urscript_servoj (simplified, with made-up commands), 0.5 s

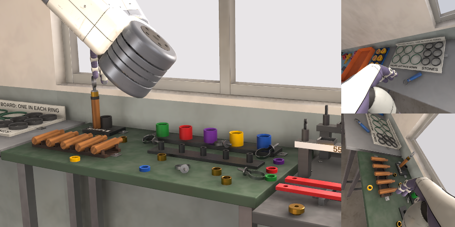R joints -40 32 44 142 52 -76 2, 302 -396 1040, 0 1 -100, 100 2 0, 83, tips 15 -3 124, 23 93 125, 6 97 125, -10 40 67, -22 39 60. L joints 56 4 -45 93 17 -103 46, 609 -4 1148, 0 0 -100, -100 0 0, 96, tips 15 12 123, 21 -106 124, 4 -106 125, -13 -107 122, -28 -104 102. Torso joints 843. Base. Camera -955 -277 1220, 95 -21 -22, -23 -97 -3
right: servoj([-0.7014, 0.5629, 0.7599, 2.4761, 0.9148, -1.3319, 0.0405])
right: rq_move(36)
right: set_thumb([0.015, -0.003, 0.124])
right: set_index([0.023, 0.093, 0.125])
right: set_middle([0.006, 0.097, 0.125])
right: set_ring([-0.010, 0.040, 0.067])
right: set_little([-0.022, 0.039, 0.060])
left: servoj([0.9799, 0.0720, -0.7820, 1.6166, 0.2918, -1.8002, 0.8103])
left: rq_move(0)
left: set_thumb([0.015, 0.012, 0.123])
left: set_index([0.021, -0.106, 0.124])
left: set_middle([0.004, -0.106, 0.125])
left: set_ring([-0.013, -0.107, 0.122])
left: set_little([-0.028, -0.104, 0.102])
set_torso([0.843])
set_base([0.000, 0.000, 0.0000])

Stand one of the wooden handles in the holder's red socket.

right: servoj([-0.3623, 0.7430, 0.3242, 2.1777, 0.9420, -1.2334, -0.0130])
right: rq_move(149)
right: set_thumb([0.015, 0.020, 0.124])
right: set_index([0.023, 0.072, 0.125])
right: set_middle([0.006, 0.074, 0.125])
right: set_ring([-0.010, 0.041, 0.066])
right: set_little([-0.021, 0.039, 0.060])
left: servoj([0.9795, 0.0727, -0.7816, 1.6186, 0.2921, -1.8011, 0.8105])
set_base([0.000, 0.000, -0.0001])
